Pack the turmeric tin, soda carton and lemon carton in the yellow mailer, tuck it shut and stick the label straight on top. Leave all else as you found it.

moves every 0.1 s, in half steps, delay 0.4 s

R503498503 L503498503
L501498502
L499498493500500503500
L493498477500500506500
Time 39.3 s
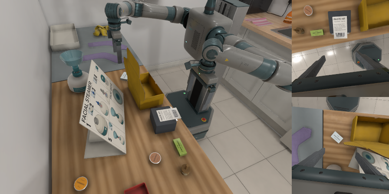C544 R461637480500600500532500405128e486588559 L567643396500600500468500595128e649594381

L486500457499498508500e503524497
L480504438499498511500e503530497
L474508422498498513500e499540496
L471514406498498515500e496554493
L470520396495498515500e490562495
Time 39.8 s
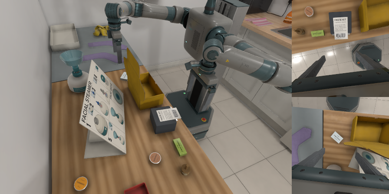C544 R461637480500600500532500405128e486588559 L566643393498600500468499595128e649597380

L469526389495498515500e482568492
L469532389495500512500e475568493
L468536393495502510500e465568493
L467540401494504508500
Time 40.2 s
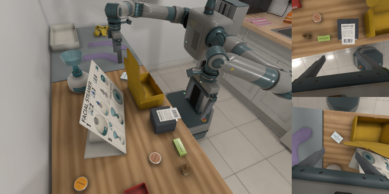C544 R461637480500600500532500405128e486588559 L561645379490600500467497594128e648605380

L466540413494504505500
L470538426494504502500
L473532439493504501500
L478526453494504500500e458532497
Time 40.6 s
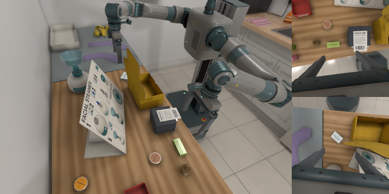C544 R461637479500600500532500405128e486588559 L556651361484599499468496595128e644615379

L482518468494504500500
L489510481
hold
hold
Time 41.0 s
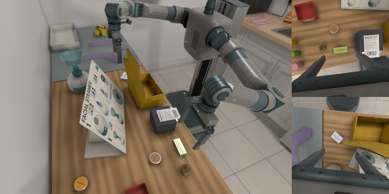C544 R461637479500600500532500405128e486588559 L551657350483599497471498596128e637623378

hold
hold
hold
hold
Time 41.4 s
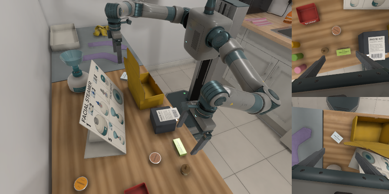C544 R461637480500600500531500405128e486588559 L549658348483599496472499596128e634625378

L504496505
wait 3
R501500504499506498460 L504500507500500500483
R508514512496532495460 L511512522
R514530522491564492460 L517532538
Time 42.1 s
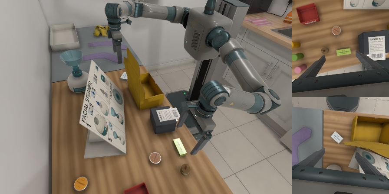C544 R461637480500600500532500405128e486588559 L549658348483598496472499596128e635624378

R522542531487590488486 L512564535497500500500
R523546536484602485500 L500588524
R523548536486606483500 L494576511
R522550534486608483500 L494548502
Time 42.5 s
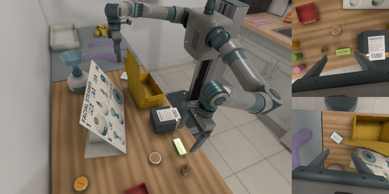C544 R462639480502600499519498402084e484590562 L550660350483599496472499596111e638623378

R523550533486608483500 L500518500
R522548534483608483500
R522548534483608483500
R519548534484608482500
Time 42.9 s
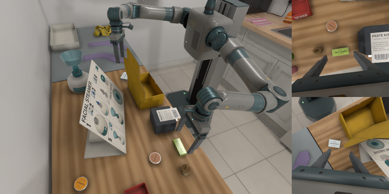C544 R465647485505599488463491408078e479597575 L550672353483598495472500596111e642622379

R519550534484608482500
R518548532484608482500
R515546529486608483500
R511546525486604483500
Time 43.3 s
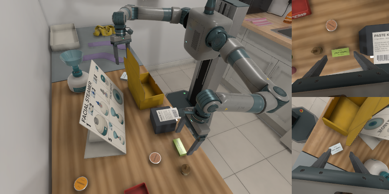C544 R468655490503597477417489445078e477604590 L550673352483598495472500596111e642622379

R509562516488582486500
R507576508492554491500
R504564502496528495500
R503538500
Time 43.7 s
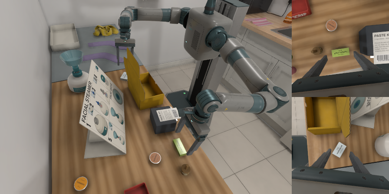C544 R471662495495595469400496501078e476610600 L550673352483598495472500596111e642622379

hold
hold
hold
hold
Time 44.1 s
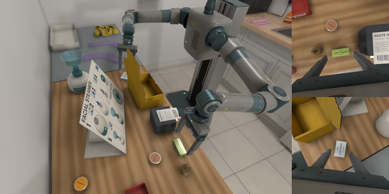C544 R471673495491594468403500525078e477617602 L550673352483598495472500596111e642622379

hold
hold
R501496504
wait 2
R503498503 L497522500
L493546498
L490562498
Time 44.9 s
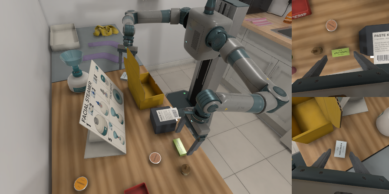C544 R471673495491594468403500525078e477617602 L550673352483598495472500596111e642622379

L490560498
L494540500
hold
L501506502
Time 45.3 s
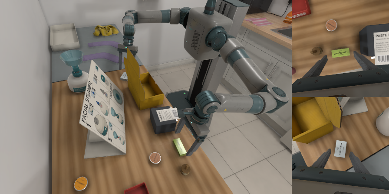C544 R471673496491594468403500525078e477617602 L549677352483598495472500596111e641625379

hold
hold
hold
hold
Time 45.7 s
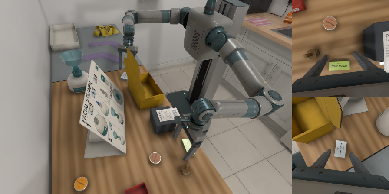C544 R471673496491594468403500525078e477617602 L548684351483598495472500596111e641628379

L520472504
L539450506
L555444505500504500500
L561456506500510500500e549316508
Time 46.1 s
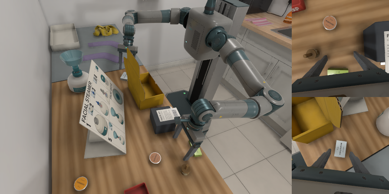C544 R471673496491594468403500525078e477617602 L548684351483598495472500596111e641628379

L561468503500516500500
L571478502501520502500
L584484499501522502500
L577488497501520502500
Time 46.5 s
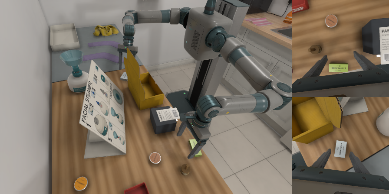C544 R472673496491594468403500525078e477617602 L555678352483598495474501596111e648609379

hold
L524494500
L508498501
hold
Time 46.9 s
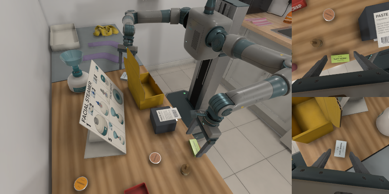C544 R471673496491594468403500525078e477617603 L566675351483598497485500599111e654585384

hold
L501518502
L498538501499500498500
L494552500
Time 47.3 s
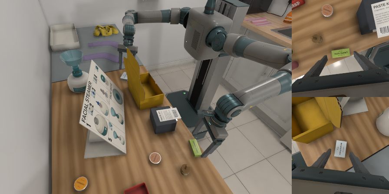C544 R471673496491594468403500525078e477617602 L569675351482598498487500599111e656583385

L494550500
L496534501
hold
hold
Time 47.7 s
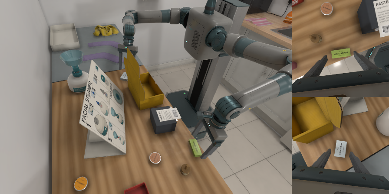C544 R471673496491594468403500525078e477617602 L568679351483598498487500599111e655586384

hold
L501498502
hold
hold
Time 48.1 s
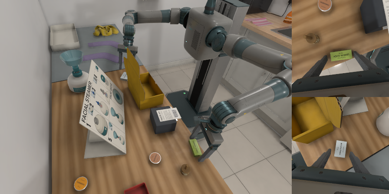C544 R471673496491594468403500525078e477617602 L568684351483599498487500599111e654589383

L501498502500500500464
hold
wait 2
L503488503
L511446504
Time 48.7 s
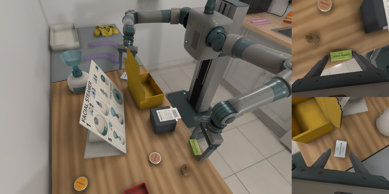C544 R471673496491594468403500525078e477617602 L568684351483599498487500599084e654589383

L517398507
L514358519500502500500
L500352540500508500500
L470380572500528500500e499464511
L441420599502550499500e478500493
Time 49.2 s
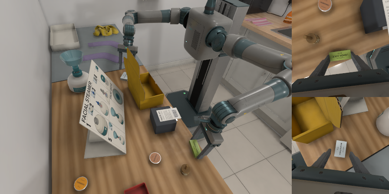C544 R471673495491594468403500525078e477617602 L568681350483599498487500599084e655585384

L423458612502560499500e459528477
L417482615503560500500e450544470
L420492609501554502500e442538471
L425494603501548502500e433500481
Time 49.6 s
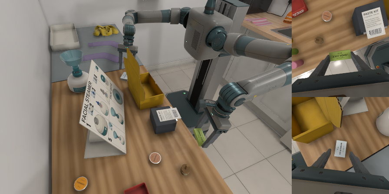C544 R471673496491594468403500525078e477617602 L567660357483598498495501600084e656577387

L428496600501546502500e426470491
L422496605501548502500e411440501
L411498617503554503500e392428507
L403498627503560503500
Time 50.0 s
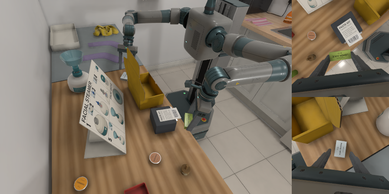C544 R471673496491594468403500525078e477617602 L554656374484599504527500596084e648581383

L399498633503564503500
L397498638501564502500
L397498638503564503500
L399506636503566503500
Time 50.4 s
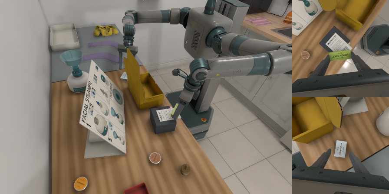C544 R471673496491594468403500525078e477617602 L542656391486599508551500586084e632570384

L402518634503568503500
L417548612503556503500
L441582581501536502500
L466606546
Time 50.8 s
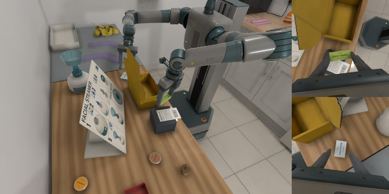C544 R471673496491594468403500525078e477617602 L526656411490599513578500563084e609561389

L486612520
L495600507
L501584502500500503500
L501558502
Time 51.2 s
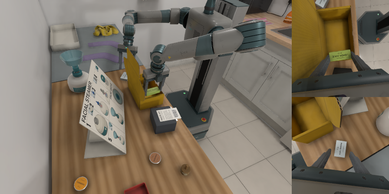C544 R471673496491594468403500525078e477617602 L513664428495599516592499538084e589562393

hold
hold
hold
hold
